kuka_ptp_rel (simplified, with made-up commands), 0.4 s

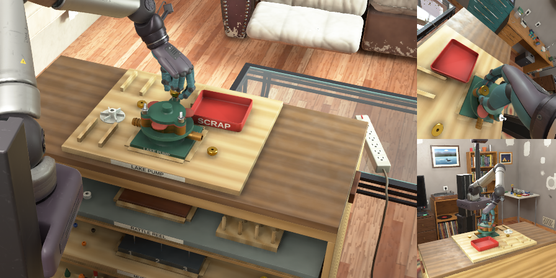R joints -15 56 -54 82 14 56 81, 564 -247 136, 4 10 -99, -36 -93 -11, 30, tips 15 24 124, 24 69 126, 6 69 125, -10 40 66, -22 39 60. Torso joints 786. Camera -941 -431 1107, 80 5 -60, 9 -100 3

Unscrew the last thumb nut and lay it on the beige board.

PTP_REL {A1 11.99, A2 8.33, A3 -0.74, A4 -20.25, A5 13.69, A6 32.12, A7 41.15}
GRIP(25.6)
SET_thumb({thumb_x -0.6, thumb_y 3.3, thumb_z 0.0})
SET_index({index_x 0.0, index_y -3.9, index_z 0.0})
SET_middle({middle_x 0.0, middle_y -3.2, middle_z 0.0})
